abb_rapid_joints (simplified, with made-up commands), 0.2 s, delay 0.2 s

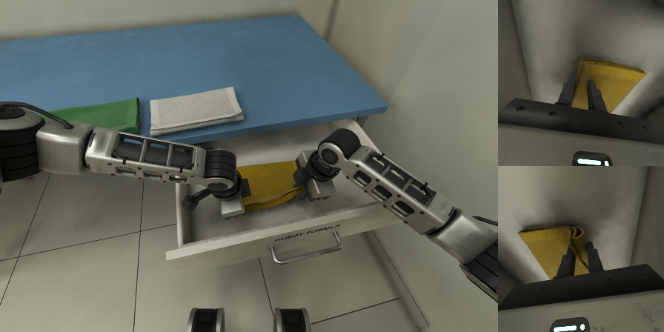R joints 30 31 -47 97 44 -83 -60, 439 -137 698, 14 17 -98, -96 -22 -17, 22. L joints 72 22 -109 100 55 -62 12, 399 34 698, 20 -10 -98, 96 21 18, 24. Torso joints 356. Base. Head 0 52. Camera 115 0 1222, 62 0 -79, 0 -100 0
T_ROB_R: MoveAbsJ [29.7,30.7,-47.1,96.7,43.7,-83.1,-60.0], v10, fine, tool0;
T_ROB_R: g_MoveTo 21.5;
T_ROB_L: MoveAbsJ [71.7,22.0,-109.2,99.7,54.9,-62.2,11.7], v10, fine, tool0;
T_ROB_L: g_MoveTo 24.3;
Set_torso [356.2];
Set_base [0.0,0.0,0.0];
Set_head [0.1,51.9];

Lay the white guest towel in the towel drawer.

T_ROB_R: MoveAbsJ [32.5,29.2,-47.4,94.2,48.4,-90.9,-59.7], v60, fine, tool0;
T_ROB_R: g_MoveTo 23.5;
T_ROB_L: MoveAbsJ [72.2,22.5,-107.2,98.0,66.0,-61.9,5.2], v40, fine, tool0;
Set_base [0.0,0.1,0.0];
